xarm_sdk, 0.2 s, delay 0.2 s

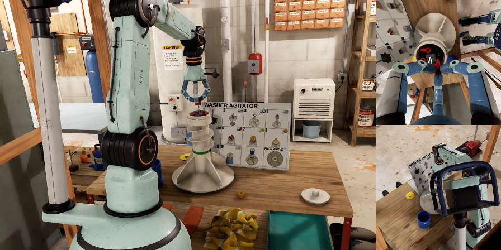R 401 -85 1071, 0 1 -100, -71 71 0, 11, tips 0 -14 132, 11 6 132, -12 7 132. Base. Camera -771 -386 1409, 90 26 -33, 26 -96 -7
arm.set_servo_cartesian([401.5, -85.0, 1070.9, 179.8, 0.6, -134.9])
arm.set_gripper_position(65)
arm.move_thumb(0.0, -13.9, 131.8)
arm.move_index(11.3, 6.2, 131.7)
arm.move_middle(-11.7, 6.6, 131.7)
base.move(0.0, 0.0, 0.0)

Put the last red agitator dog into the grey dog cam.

arm.set_servo_cartesian([399.4, -87.3, 1064.9, 179.8, 0.1, -134.4])
arm.set_gripper_position(0)
arm.move_thumb(0.0, -12.8, 130.9)
arm.move_index(8.4, 4.4, 129.8)
arm.move_middle(-10.1, 5.8, 130.6)
